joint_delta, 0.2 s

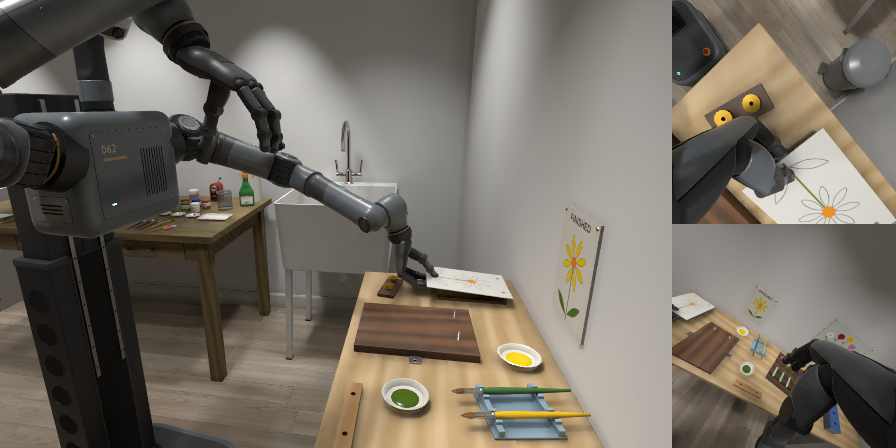R joints 74 77 -30 111 -99 98 -132, 487 -168 440, 0 0 -100, 100 0 0, 96, tips 17 -13 122, 29 106 123, 6 107 125, -18 107 121. L joints 52 48 -62 69 59 -57 -139, 745 332 41, 86 9 -51, 51 5 86, 0, tips 16 -38 123, 24 -51 124, 6 -52 123, -13 -52 121. Torso joints 665. Base. Camera 811 -711 487, -29 92 -28, 95 30 -2

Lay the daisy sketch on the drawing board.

L463542487576397570597500t505468484i499517492m500506497r501506497 B500500500
